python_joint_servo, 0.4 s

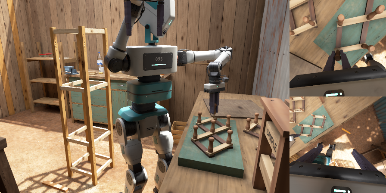R joints 164 -18 146 63 26 111 159, 406 -242 543, 0 0 -100, 0 -100 0, 128. L joints 104 66 -112 131 -96 77 66, 357 258 107, 8 0 -100, 0 -100 0, 22. Torso joints 370. Base. Camera 1126 -659 515, -83 48 -27, 50 87 -1
right.servo_j([2.866, -0.322, 2.550, 1.099, 0.449, 1.944, 2.782])
right.gripper.move(0.128)
left.servo_j([1.816, 1.149, -1.957, 2.293, -1.679, 1.347, 1.145])
left.gripper.move(0.022)
torso.move(0.370)
base.move(0.000, 0.000, 0.000)

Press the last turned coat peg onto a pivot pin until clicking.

left.servo_j([1.782, 1.142, -1.972, 2.280, -1.721, 1.319, 1.149])
left.gripper.move(0.000)
